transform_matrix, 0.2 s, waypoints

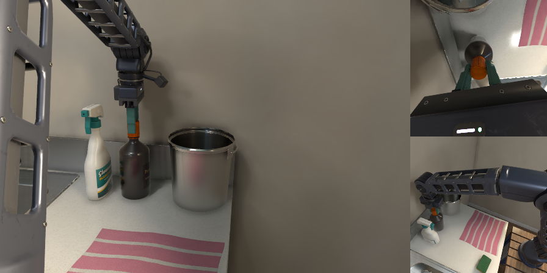R 888 36 210, 0 0 -100, -99 -12 0, 31. Camera 32 -256 497, 94 10 -33, 12 -99 3
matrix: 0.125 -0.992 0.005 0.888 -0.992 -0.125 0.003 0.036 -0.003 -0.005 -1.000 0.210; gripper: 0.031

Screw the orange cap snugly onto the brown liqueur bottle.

matrix: -0.318 -0.948 0.002 0.887 -0.948 0.318 0.003 0.035 -0.003 -0.001 -1.000 0.199; gripper: 0.000
